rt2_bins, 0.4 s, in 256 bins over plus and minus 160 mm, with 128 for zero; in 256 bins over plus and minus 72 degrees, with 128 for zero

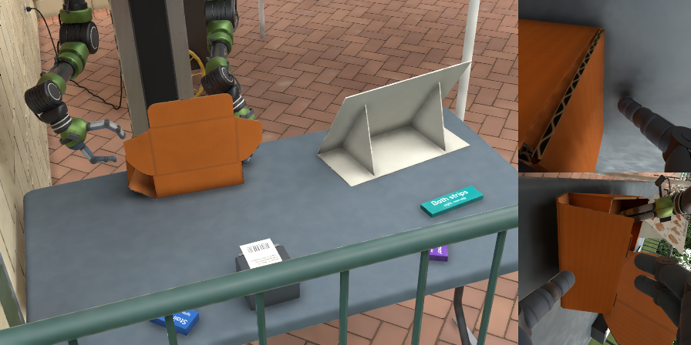R 519 -211 864, 19 87 -45, -19 49 85, 56, tips 0 -38 145, 12 36 147, -12 36 147. L 553 132 761, 40 -22 -89, 15 97 -17, 25, tips 0 21 145, 12 -20 147, -12 -21 147. Base. Camera 2211 -247 1876, -80 21 -57, 29 96 -5

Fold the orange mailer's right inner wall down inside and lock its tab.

0 126 122 115 133 127 129 140 128 128 128 128 128 128 128 128 128 128 128 128 128 128 128 204 128 128 128 128 128 128 128 128 128 128 128 128
